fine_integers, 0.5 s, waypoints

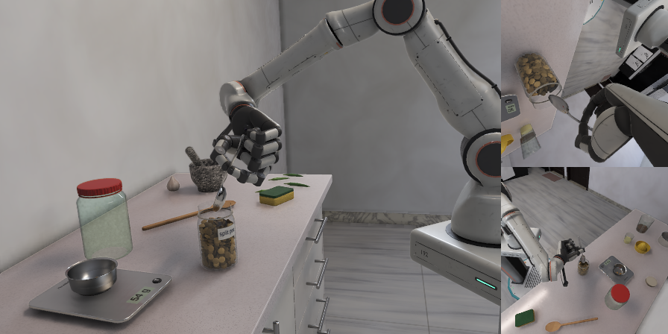R 592 -153 221, 76 64 -9, -58 62 -52, 0, tips 27 56 154, 29 74 156, 9 64 89, -15 61 79, -31 59 73. Camera 882 684 430, -36 -90 -23, -92 39 -6
59215,-15291,22060,-9744,13481,1084,0,2708,5636,15419,2892,7359,15553,923,6377,8871,-1455,6099,7922,-3118,5904,7257

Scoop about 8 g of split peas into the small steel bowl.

60353,-16183,22151,-7508,14481,1815,64,3081,7044,14674,2933,6043,14758,922,6385,8873,-1404,6067,7907,-3045,5898,7274
